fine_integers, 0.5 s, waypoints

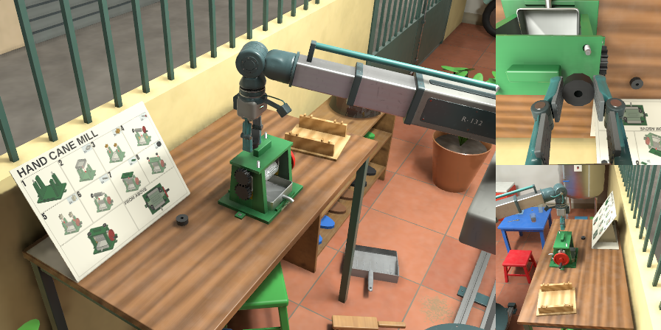R 686 250 215, 0 0 -100, -4 100 0, 32. Camera 77 1194 883, 46 -70 -55, -84 -55 0
68554,25027,21477,-698,31371,-49,3239

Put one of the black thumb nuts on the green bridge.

65911,26156,19613,-2312,31359,22,2094
